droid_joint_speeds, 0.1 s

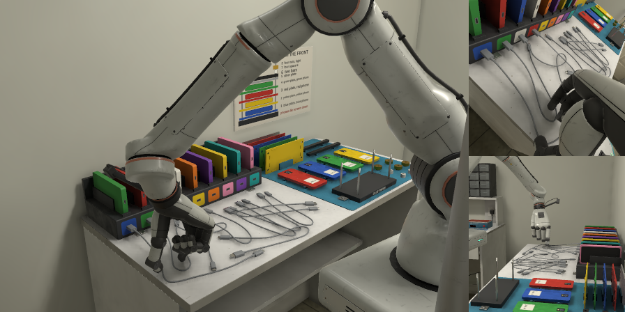R joints -51 31 106 -48 65 122, 468 352 23, 1 22 -98, 39 -90 -20, 36, tips 21 27 164, 21 106 165, 9 62 105, -14 57 94, -30 55 85. Torso joints 518. Base. Camera -317 684 572, 79 -51 -34, -55 -84 -2

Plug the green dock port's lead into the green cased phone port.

[-0.01, 0.02, 0.02, 0.01, -0.07, 0.07, 0.73, 0.000, 0.000, 0.000, 0.000, 0.000, 0.000, 0.000, 0.000, 0.000, 0.000, 0.000, 0.000, 0.000, 0.000, 0.000, -0.001, 0.000, 0.000, 0.00]
